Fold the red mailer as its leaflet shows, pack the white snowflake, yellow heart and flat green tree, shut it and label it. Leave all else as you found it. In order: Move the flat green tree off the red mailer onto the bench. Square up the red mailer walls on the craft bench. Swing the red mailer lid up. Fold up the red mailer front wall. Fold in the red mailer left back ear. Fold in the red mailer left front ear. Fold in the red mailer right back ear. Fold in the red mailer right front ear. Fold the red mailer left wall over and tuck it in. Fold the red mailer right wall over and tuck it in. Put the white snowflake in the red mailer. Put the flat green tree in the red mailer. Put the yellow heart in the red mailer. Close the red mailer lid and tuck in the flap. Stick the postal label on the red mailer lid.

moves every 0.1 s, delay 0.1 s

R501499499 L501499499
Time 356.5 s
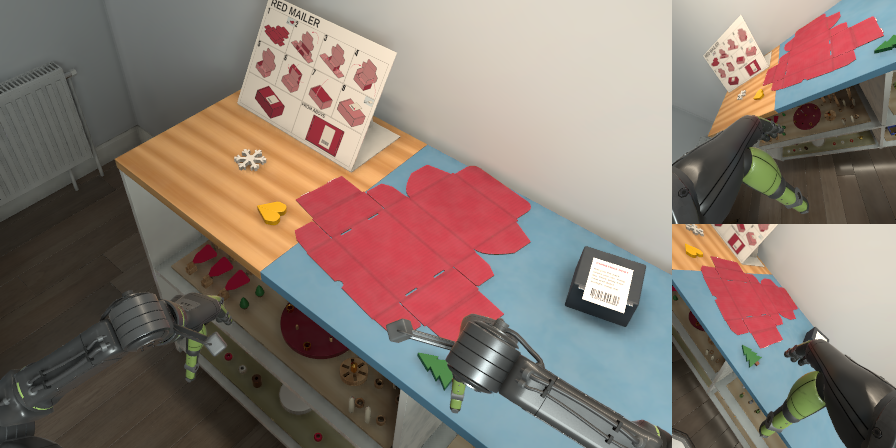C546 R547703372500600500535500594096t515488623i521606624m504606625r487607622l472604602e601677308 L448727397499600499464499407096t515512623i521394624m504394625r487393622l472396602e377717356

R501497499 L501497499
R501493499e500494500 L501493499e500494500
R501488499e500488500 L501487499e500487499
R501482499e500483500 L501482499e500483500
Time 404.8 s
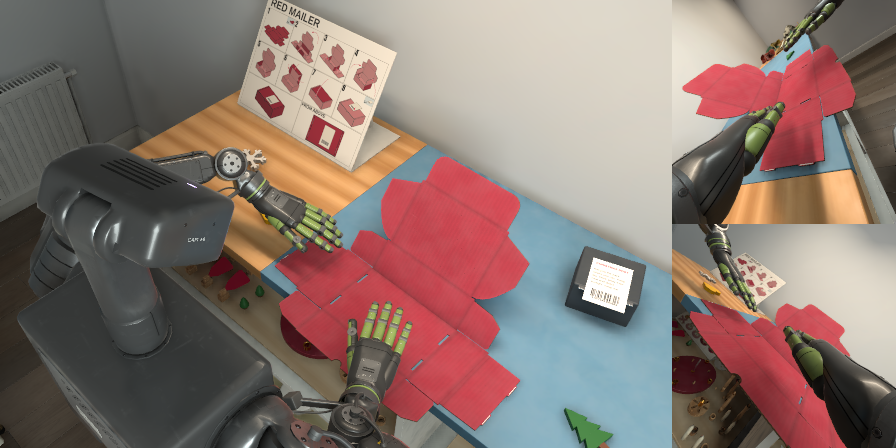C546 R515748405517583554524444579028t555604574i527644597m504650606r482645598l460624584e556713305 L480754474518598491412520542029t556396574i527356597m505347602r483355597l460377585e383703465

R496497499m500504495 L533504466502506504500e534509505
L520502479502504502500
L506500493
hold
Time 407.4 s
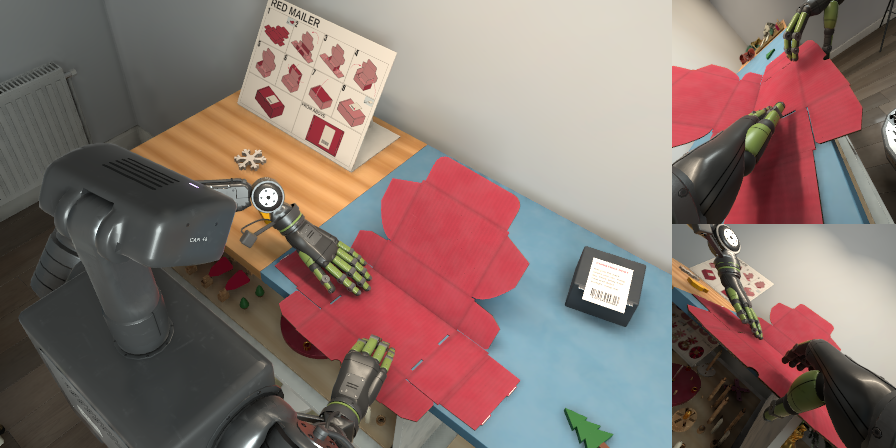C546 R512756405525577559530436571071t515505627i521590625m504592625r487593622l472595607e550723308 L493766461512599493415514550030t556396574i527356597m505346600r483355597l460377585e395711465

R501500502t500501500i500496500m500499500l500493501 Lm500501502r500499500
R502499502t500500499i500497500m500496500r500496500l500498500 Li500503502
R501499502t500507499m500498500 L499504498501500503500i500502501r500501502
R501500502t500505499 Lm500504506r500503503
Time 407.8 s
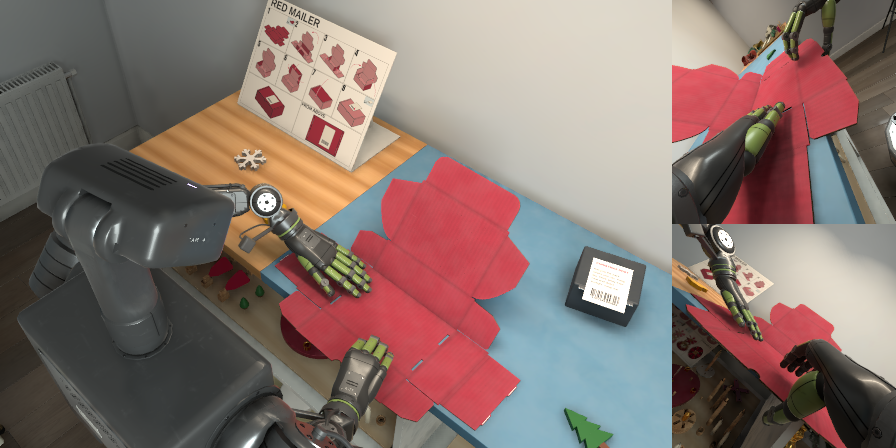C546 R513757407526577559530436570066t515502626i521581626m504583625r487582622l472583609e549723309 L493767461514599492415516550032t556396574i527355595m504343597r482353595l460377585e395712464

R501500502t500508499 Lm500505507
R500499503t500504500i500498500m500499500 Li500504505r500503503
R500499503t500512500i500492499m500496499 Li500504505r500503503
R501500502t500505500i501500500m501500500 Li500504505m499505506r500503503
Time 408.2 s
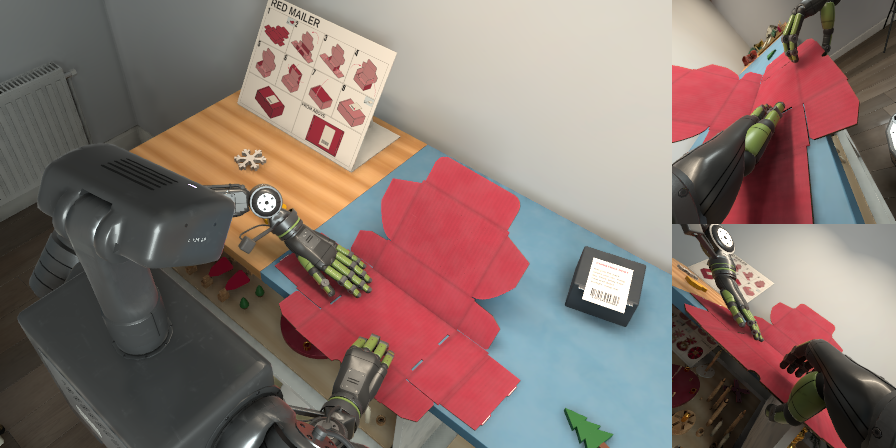C546 R513757408525577559530436571056t515509624i521580626m504580625r487580622l473582609e549724310 L493767461515599492415517550031t556396574i527356595m505343598r482354596l460377585e395712464

R501500501t500508499i500497499m500498499r500493500l500494500 Li500502503m499506506
R501499501t500502499i500505500m500502500r501500500l500501500 Li500503503r500503503
Ri500503500r500501500 Li501502503r500503504
Rt499500500 Lm500507508
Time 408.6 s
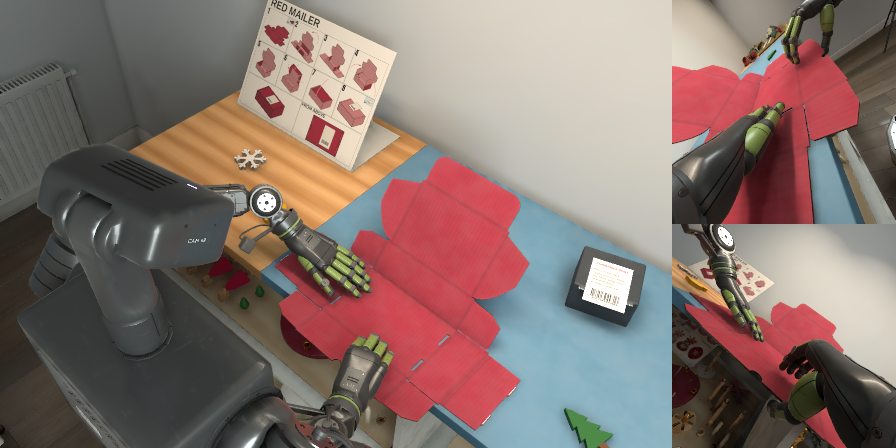C546 R513757408525577559530436571048t515514624i521576625m504578625r487577622l473579609e549724310 L493767460515599492415517550031t556396574i526356596m504344599r482355597l460377585e395712464

Rl500501500 Lm500507507
R500495502497500502500i500495500m500496500r500495500l500495500 Lm500507508
R499490504490500504500t500501500 Li501502502m500507508
R499487506486501506500i500495500m500496500r500495500 Lm500507508
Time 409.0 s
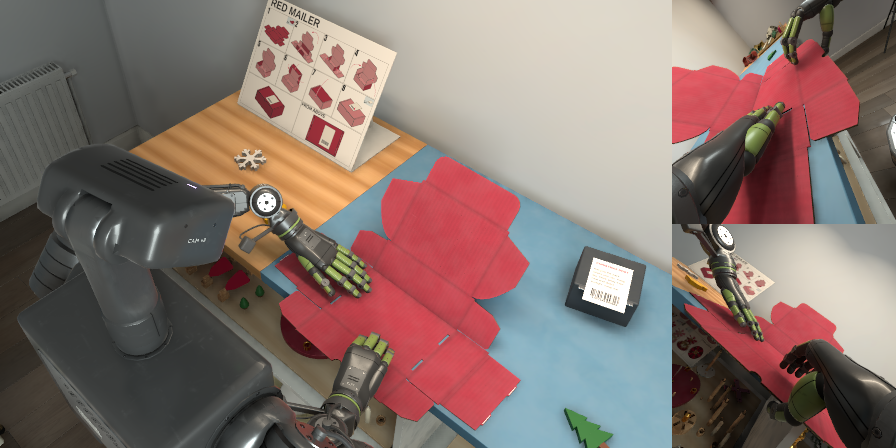C546 R513757409525578558531437572052t515512624i521579625m504579625r487579622l473582609e550724311 L493767460515599492415517550030t556396574i527356597m504345599r482355598l460377585e395712464

R501488506484502507500t501501500i500495500m500496500r500495500l500496500 Lm500508508
R503489505484504507500i500495500m500496500r500495500l500495500e508491526 Lm500508509r501502502
R505490505485506507500i500495500m500496500r500495500e507491527 Li501503503
R507491505486507507500i500495500m500496500r500495500l500495500
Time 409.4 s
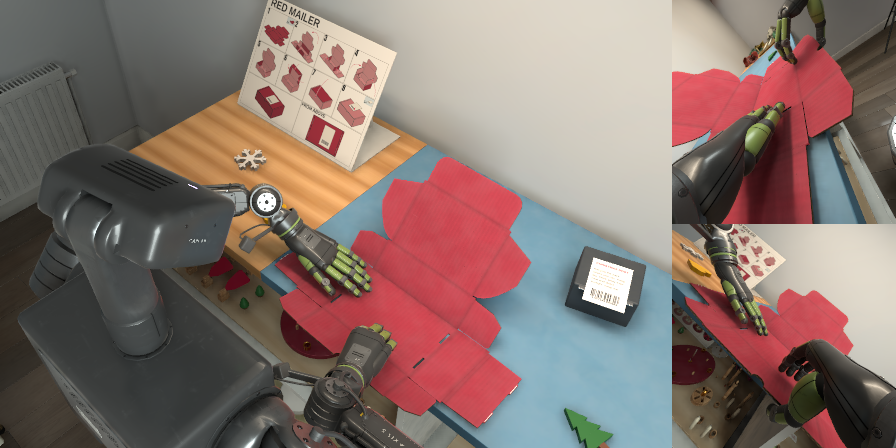C546 R514753410518591538539458582049t514508624i521572625m504573625r488572622l472575609e553721319 L493767460516598492415518550031t556396574i527356596m504345599r482356598l460377585e395712464

R508492506486508507500t501503500i500495500m500496500r500495500l500495500 Lm500510511
R508493507486508508500t501504501i500495500m500496501r500495500l500495500 Li501504505
R508493507487508508500t501504501i500495500m500496501r500495500l500495500 Lm501511512
R509494508487508508500t501504501i500495500m500495500r500495500l500495500 Li501505506m501512513r500501502
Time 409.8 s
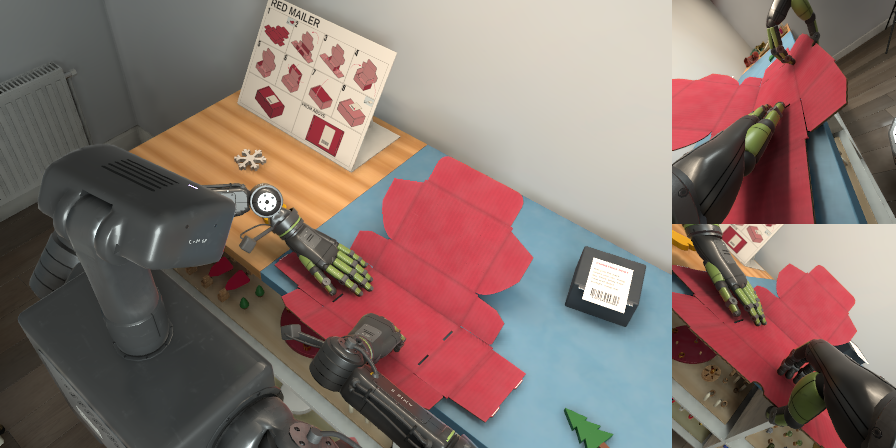C546 R517751411510598516552481583047t514505624i521566625m504569625r488566622l472569609e554718329 L494766460516598492415518549031t556396574i527355594m504344599r482356598l460377585e395712464

R510496509487508509500t502504501i500495500m500494500r500495500l500495500 Li501506507
R510497509488508510500t502504501i500495500m500494500r500495500l500495500 Lm502512513
R509497509488509510500t502504501i500495500m500495500r500494500l500495500e500493518 Li501506506r501500500
R508498507490508510500t502503501i500495500m500494500r500494500l500494500 Lr500501501
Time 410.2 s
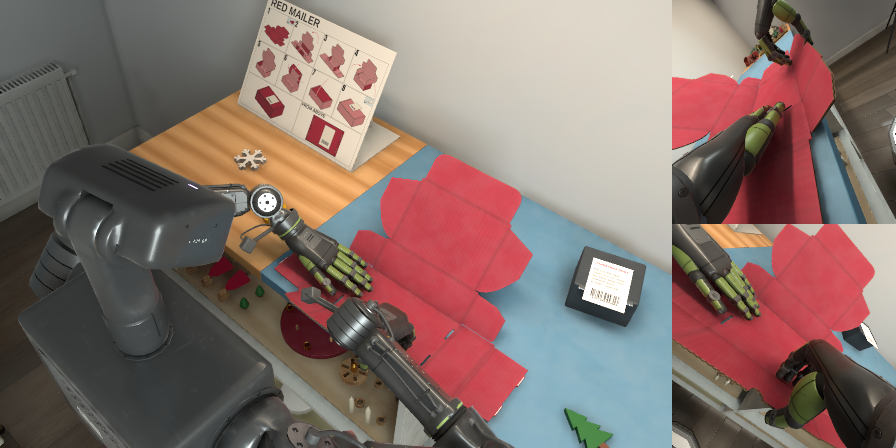C546 R520750413497600497562504578045t513501624i521560625m504562626r488560622l472563609e554716336 L493767460515598492415518549030t556396574i527357597m503345600r482355598l460377585e395712464

R506498505495506512500t502503501i500495500m500494500r500494500l500494500 Lm503511511
R504498503502504513500t503502501i500494500m500494500r500495500l500494500 Lr500500499
R502498500508502513500t503502501i500495500m500494500l501495500 Lr501500500
R500497498511501513500t503506501i500498499m500499499r500496500l501495500 Lm503512512
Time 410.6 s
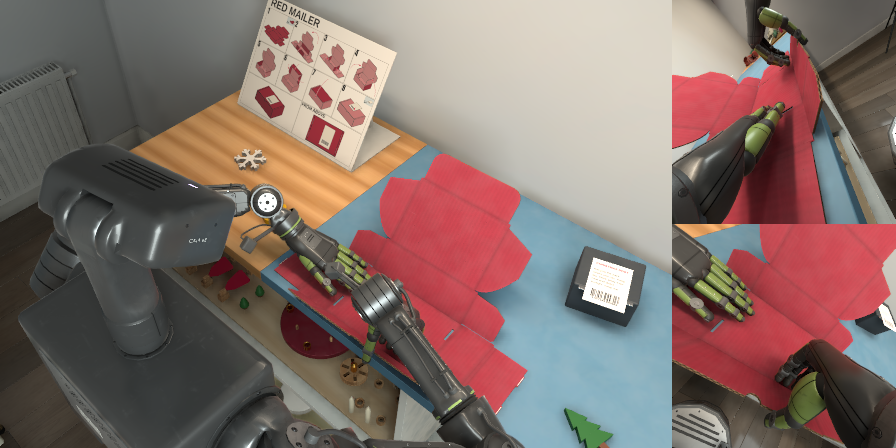C546 R522750415479597491566521572042t512497624i521554626m504555626r487553622l472556609e554715337 L494767460515598492415517549029t556396574i527358598m503346601r482355598l460377585e395712464

R499497498512501512500t502516501i499495497m500498498 Lm503513512r500501500
R499497498513500512500t502528500i499491495m500497497 Lr500501500
R500496498513500513500t502535498i499488494m500494497 Li500503504r500500499
R500497498510501510500 Lm504513512
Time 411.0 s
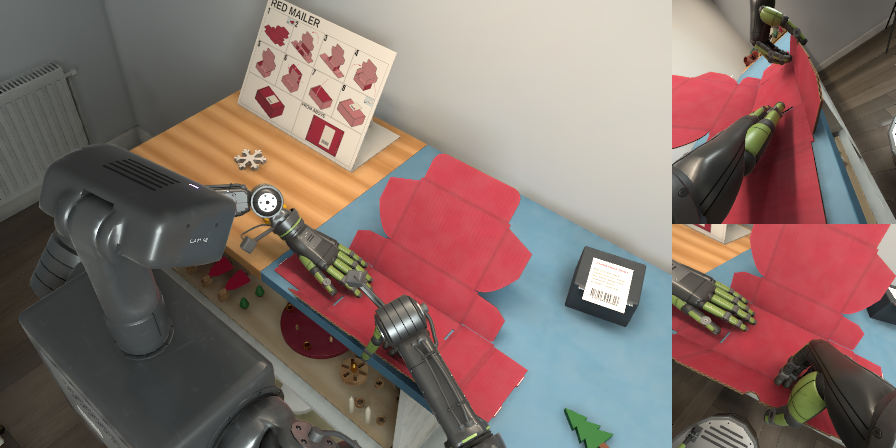C546 R521749415462592508563520575029t514505625i520547623m504552624r487549622l473551609e555718323 L494767460515598492415517549029t556396574i527358598m503346601r483356598l460377585e395712464

Rt502532492i499488496m501489498r501494497l500498500 Li500502503r500499500
R499502500501500502500t501526492i499492498
Rm501489497 Lm505513513
Rt500521494i499492495m500489495 Li501502502
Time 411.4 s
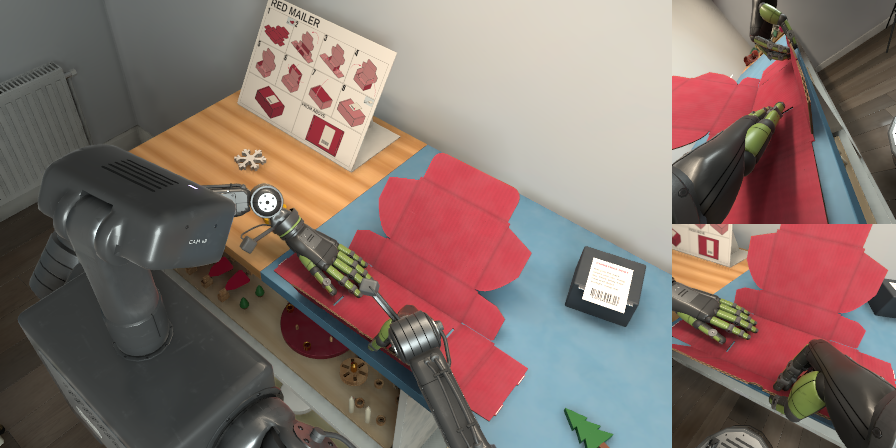C546 R522746415455588517562517577004t517524623i520538621m505547624r487549622l473550609e554718317 L494767460515598492414517549029t556396574i527357598m503346601r483355597l460377585e395712464

Li501500500
Rm501490494r501498499 Li500502502
Li500502501
Lm504514514
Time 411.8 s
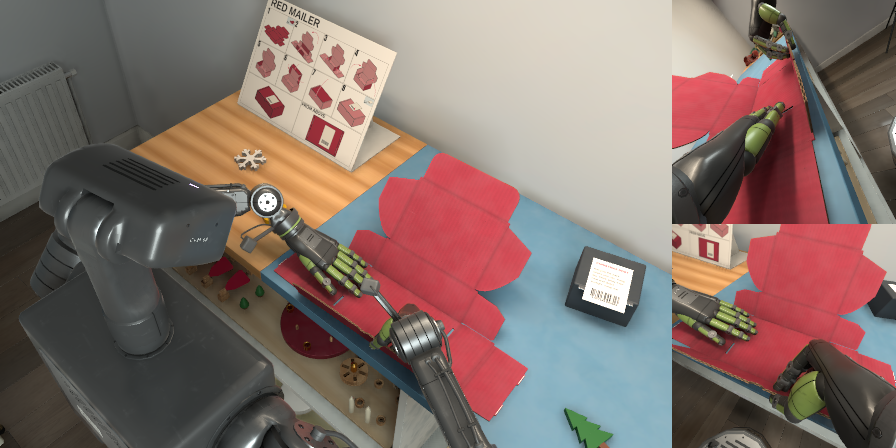C546 R522746415455588518562516577003t517524623i520538620m505546625r488548621l473549609e554718317 L494767461515598492414517549030t556396574i527357598m504346601r483355597l460377585e395712464

Li499502502m504515514
Rt501521494i499492495m501489493r499500500 Li499503503
hold
R497505497 L495505499i499502502
R496503497i499491495m501488493 L495504499
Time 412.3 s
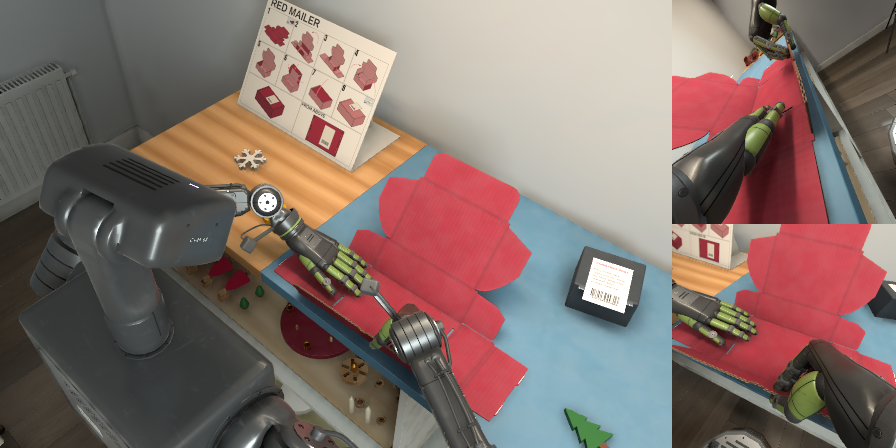C546 R522746415455587518562516577003t516524623i520538620m505546625r487548621l473549609e554718317 L494767460515598492414517549029t556396574i527358598m504346602r483355597l460377585e395712464

R500501499498501502500 L501504502501502504500i500501501
R507501504498503502500 L511504508501504504500i500500501
R512502506497503502500t501519495i499490494m501487491r501496498 L515504510502505503500
R510503505494502504500m501490493 L510505506i500499499m500513512
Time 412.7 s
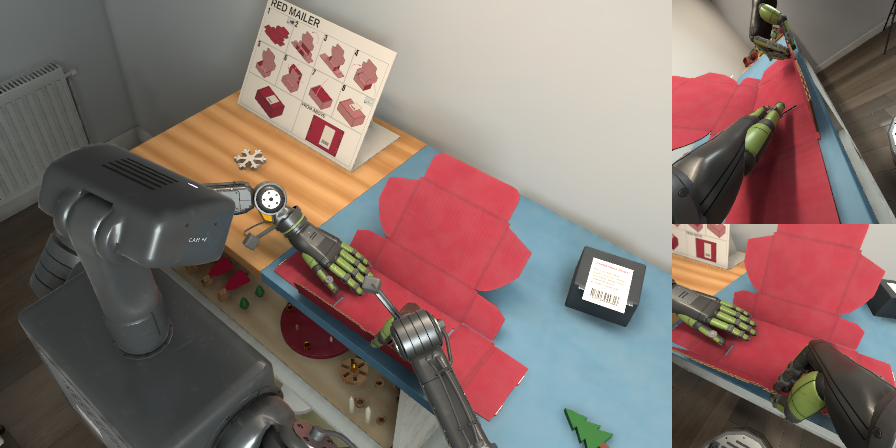C546 R523746416455587519563517575001t516525623i520537620m504544624r487548621l473549609e554718318 L496766462515598491416518551028t556396574i527358598m510348603r483355597l460377585e398712464

R508503504493501506500t501523494m501493495 L505506502m494512511
R507502503493500507500 Lm492511510
R506503502496500508500 L502496500i499499498m490510510
R505504499502500510500e501499490 L501477500m489510510
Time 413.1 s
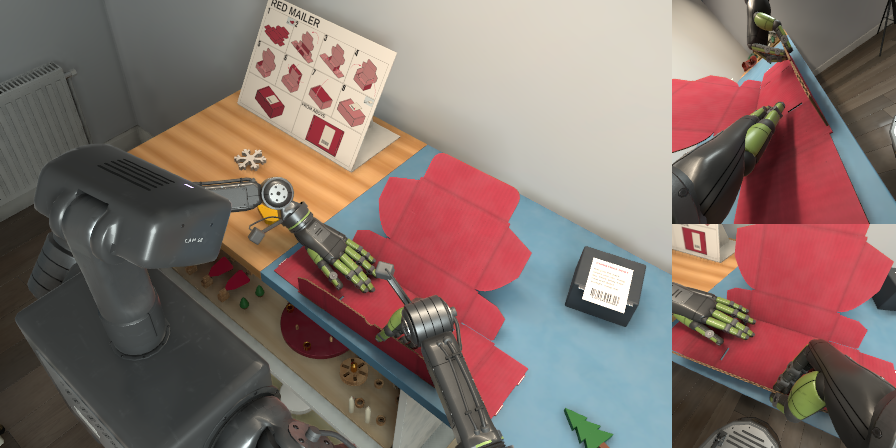C546 R525746418449585512563528573000t517525623i520537620m505541622r488544620l473549609e555717322 L498766464516598490418519554027t556396574i528358598m515351605r483355597l460377585e402713464

R503505497507500511500 L493463505m489506506
R501506496509500511500 L479463512501499503500i500499500m496496497
R501506495510500512500t500523493i499490494 L467468517m500491493
R501507495510500512500 L463471520m501491491e472479503
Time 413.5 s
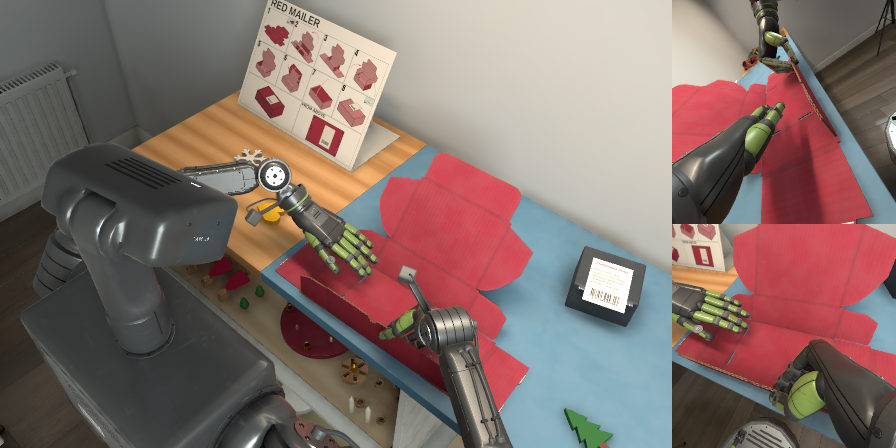C546 R527746419437575519558530575000t517525623i520537620m505541621r488544620l473549609e555718316 L494754467512599492417515553024t556396574i527357596m503358613r483355597l460377585e398707467

R501508495510500512500 L469474519501497502500m501494493
R501509496510499512500 L479476516501491504500
R501509496507500510500t499523493i499489493m501495497 L490478511501486506500
R501507496503500506500 L497482508501484507500
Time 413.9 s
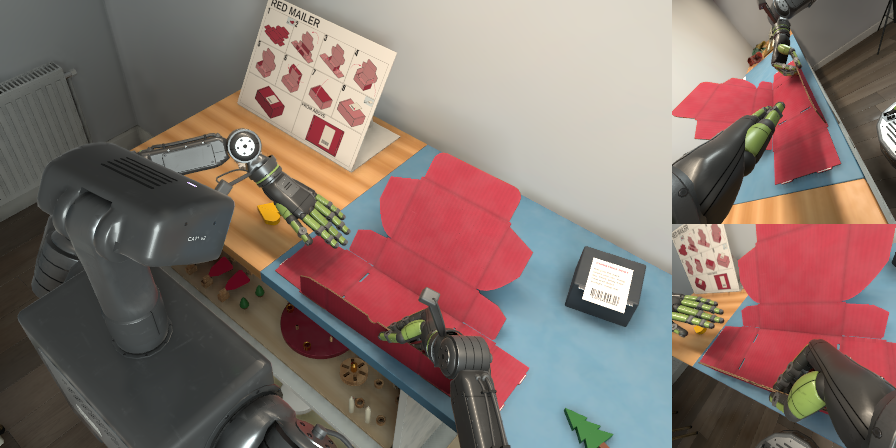C546 R527747419425559530553526581000t517525623i520537620m505540621r488544620l473549609e552720308 L481743476510599494413512548027t556396574i527356597m504351607r483355597l460377585e387698468

R500507496 L502485506502484506500m500496495
Rm501496498 L505488504502485506500
L506488503501485506500
L507487503502485506500
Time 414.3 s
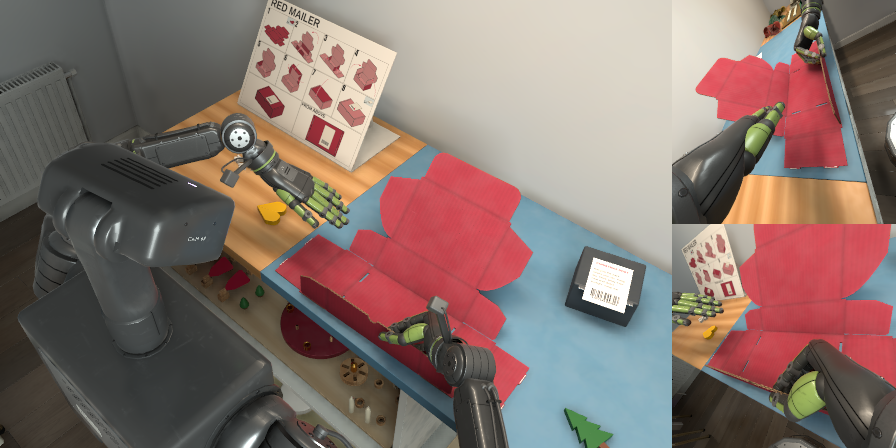C546 R527747419423555532552526581000t517525623i520537620m504540621r488544620l473549609e551721307 L480736479501600498403502525028t556396574i527356597m504350607r483355597l460377585e386694469

L508488503502485507500
L508488503501484507500
L507490503501487505500
Rt498523493i498488492m501496498 L504494500501494502500
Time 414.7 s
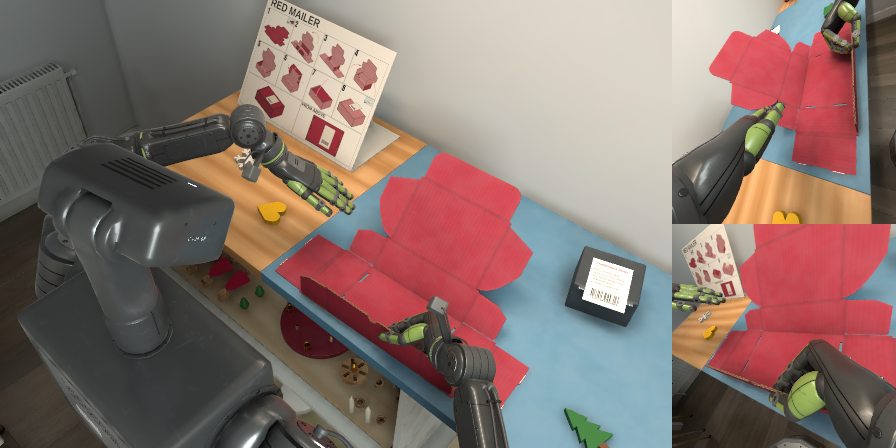C546 R527747419423555532552526581000t517525623i520537620m504541621r488544620l473549609e551721307 L483731481491600499400491502028t556396574i527356597m504350606r483355597l460377585e390691471

hold
hold
hold
hold
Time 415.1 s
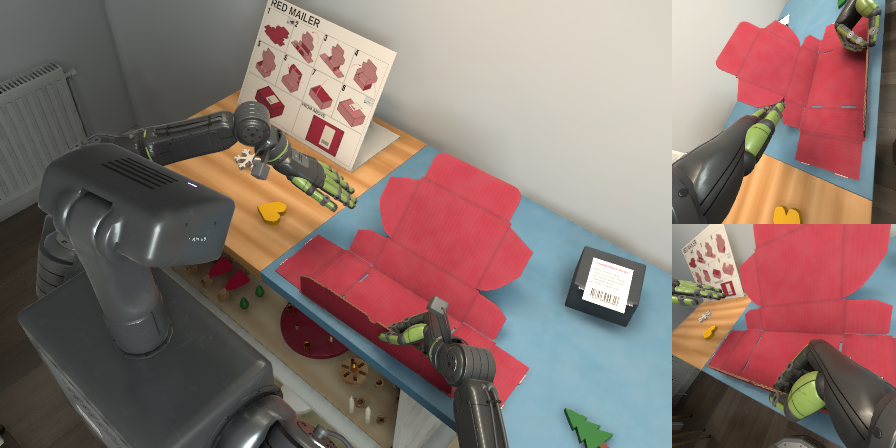C546 R527747419423555532552526581000t517525623i520537620m505541621r488544620l473549609e551721307 L484730482490599499401490496028t556396574i527356597m504350606r483355597l460377585e392691471

hold
L501500498
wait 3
Lt502501501i500501501m500495494
Lt516516510i499509509m500499499r500502502
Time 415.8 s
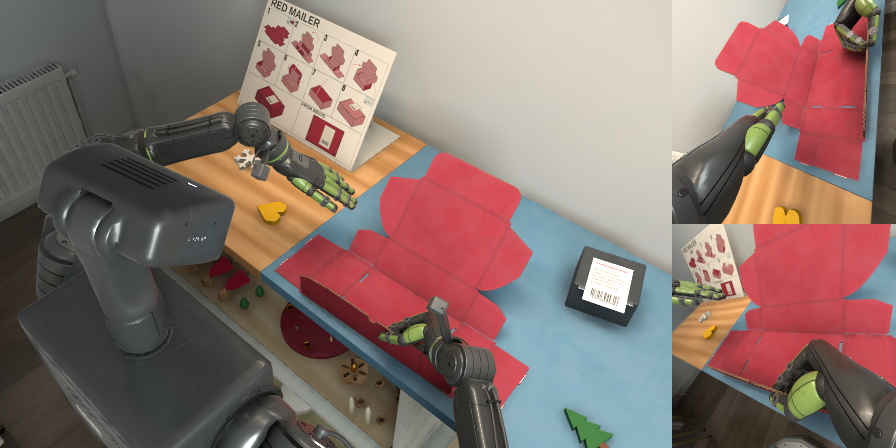C546 R527747419423555532552526581000t517525623i520537620m505541621r488544620l473549609e551721307 L484730482490599499401490497028t556396574i527356597m504350606r483355597l460377585e392691471

Rt497523494i498487492m501497499 Lt522544528i497517516m500514511r501508508l502503503
Lt504573543i495531523m500533519r503521517l505505507
Lt463590543i496524517m500537518r504524517l509512512
Lt440578524m500530508r503521513l509513512
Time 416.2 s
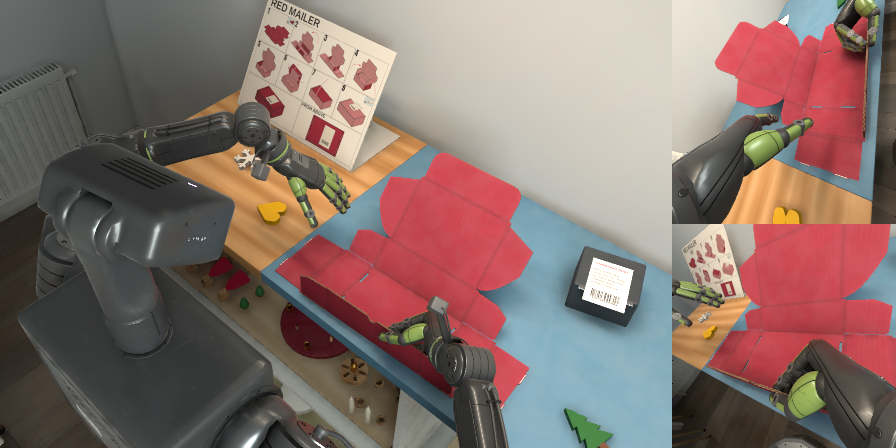C546 R527747419423555532552526581000t517525624i520537620m504541622r488544620l473549609e551721307 L484730482490599499401490497058t574448608i523379617m504371620r485369610l463381589e392691471

Lt451547507i499511505m500516503r502515507
Lt475523497r501513505l503504503
Lt491508497l502505503
Lt496503499
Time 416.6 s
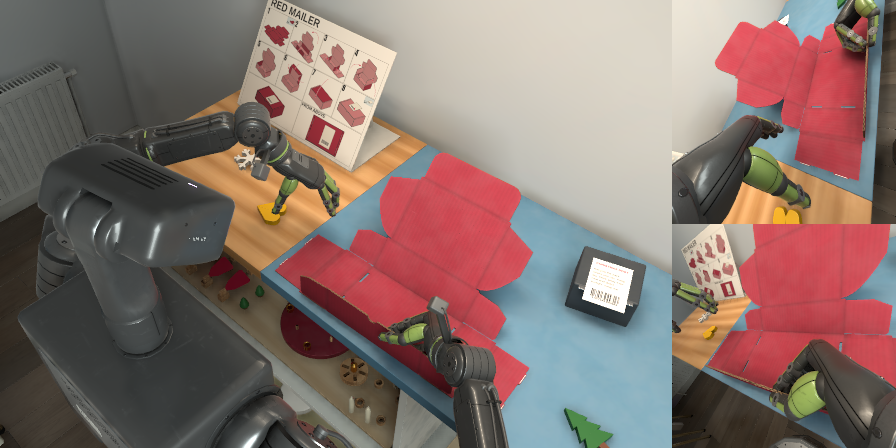C546 R527747419423555532552526581000t517525624i520537620m504541622r488544620l473549609e551721307 L484730482490599499401490497096t518510624i521394624m504393626r487390621l470392600e392691471

Ll501503502
Lr500501500l500500501
hold
Rt497523493i498486491
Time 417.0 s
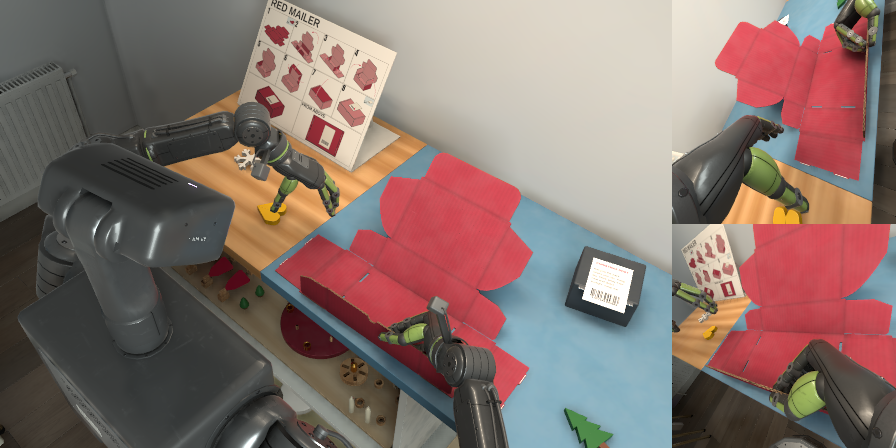C546 R527747419423555532552526581000t517525624i520537620m504541622r488544620l473549609e551721307 L484730482490599499401490497096t515512623i521394624m504394626r487393622l471395602e392691471

L504503504
L515514516500499500500
L525524526500497500500l500499499
L530528528500497500500
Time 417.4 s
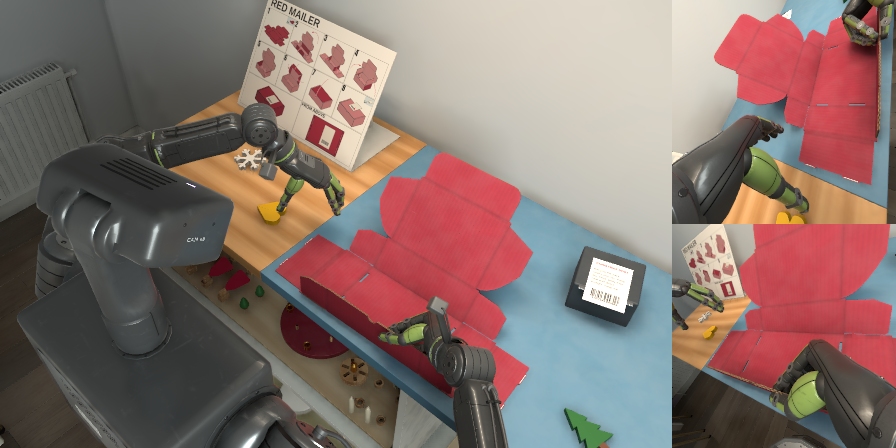C546 R527747419423555532552526581000t517525624i520536620m504541622r488544620l473549609e551721307 L488735487490599499401490495096t515512623i521394624m504394626r487393621l472397603e395692472

L531529520e534509500
L532531502501499500500
L526526485
L508513470
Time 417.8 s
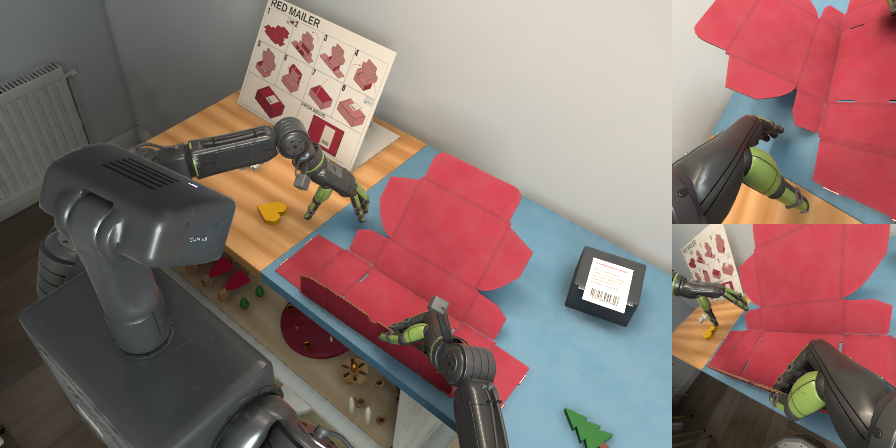C546 R527747419423554532552526581000t517525624i520536620m504541622r488544620l473549609e551721307 L502749492489599498401489493096t515512623i521394624m504394626r487393621l472399604e410697471

Rt496522493i498486490 L493499462
L487489457
L493486454
L507488453
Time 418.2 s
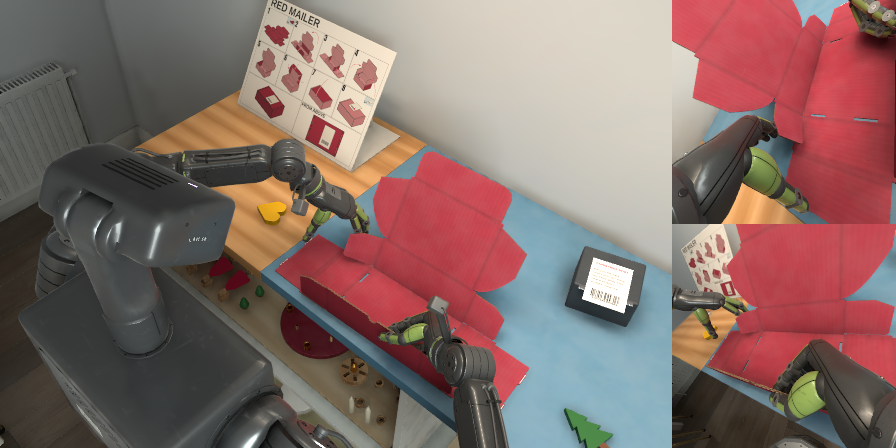C546 R527747419423555532552526581000t517525624i520536620m504541622r488544620l473549609e551721307 L499747476490600499401490492096t515512623i520395624m504394626r487393621l472399604e406699471

L523494457
L535503468i501499500
L539507476
L535506480m501498499e536503494
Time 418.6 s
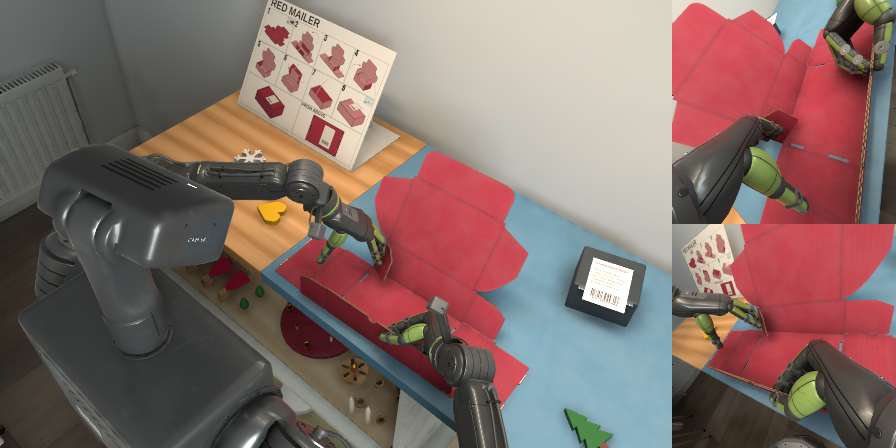C546 R527747419423555532552526581000t516525624i520536620m504541622r488544620l473549609e551721307 L510747460490599499401490492096t515512623i521395624m503395626r487394622l472399604e414701470

L526503484500500500500
L513501492
L496498502
L475492512r500498500
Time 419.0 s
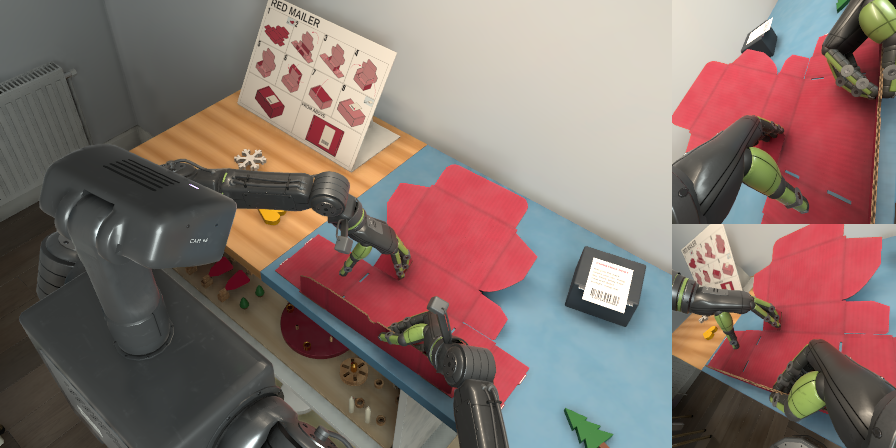C546 R527747419423554532552526581000t517525624i520537620m504541622r488544620l473549609e551722307 L519748455489599499401489492096t515512623i521395625m504393625r488394622l473399604e426702468

L461489521
L458491526
L457496524r500501500
L454500514
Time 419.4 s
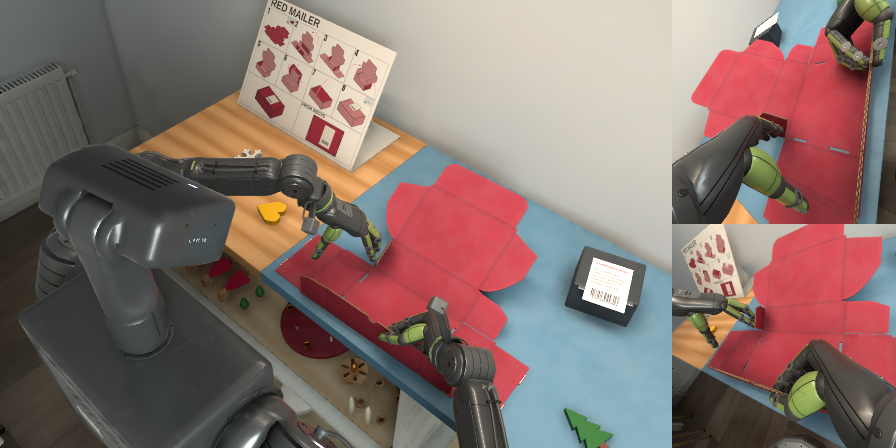C546 R527747419423555532552526581000t516525624i520537620m504541622r488544620l473549609e551721307 L503745465490599499401490492096t515512623i521395625m504394625r487392622l473399604e411700471

L452503503
L451503495e451489494
L452502487e453485492
L457501476
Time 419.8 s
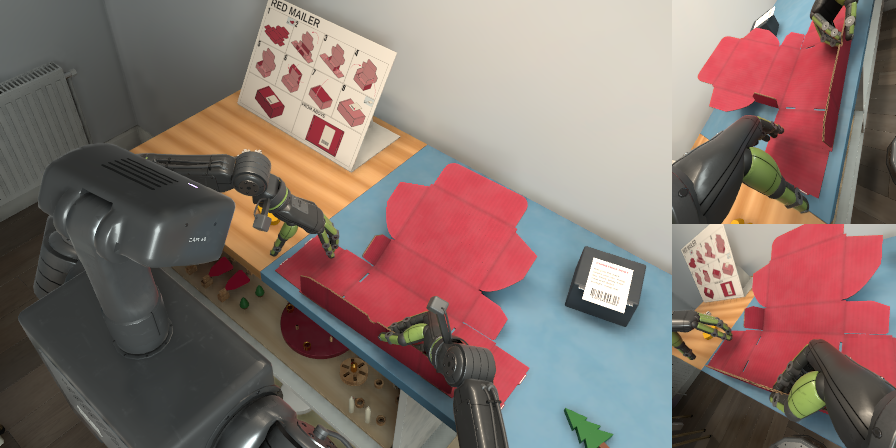C546 R527747419423555532552526581000t516525624i520537620m504541622r488544620l473549609e551721307 L481746466490599499401490492096t515512623i521395625m504394625r487393622l473399604e389697469

L461501467
L464500464
L473500463
L492502461
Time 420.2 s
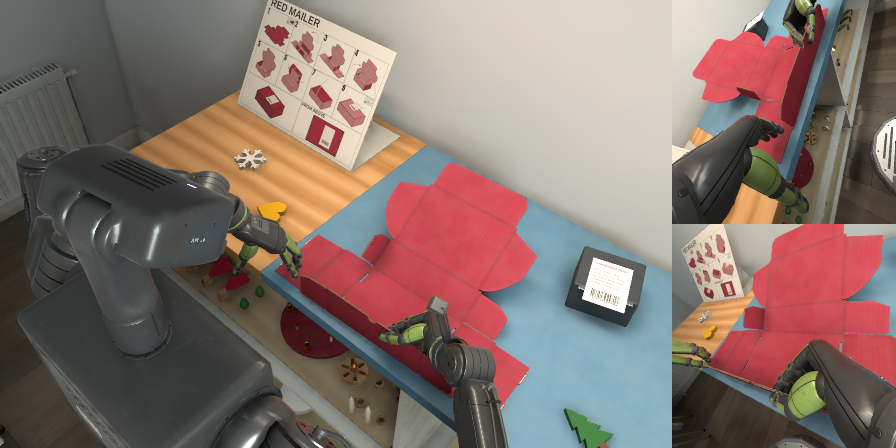C546 R527747419423555532552526581000t516525624i520537620m504541622r488544620l473549609e551721307 L464746452490599499401490492096t515512623i521395625m504394625r487393622l473399604e372691464

L514505467500500501500
L532506485
L541505504
L542504518
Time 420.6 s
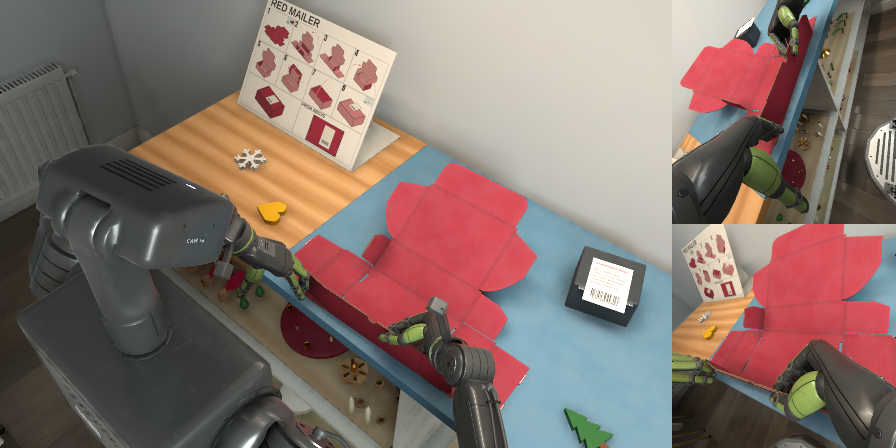C546 R527747419423555532552526581000t516525624i520537620m504541622r488544620l473549609e551721307 L471749442489599499401489492096t515512623i521395625m504394625r488394622l473399604e378697466

L542503519
L544502507e543510505
L540501488e543510503
L528500471
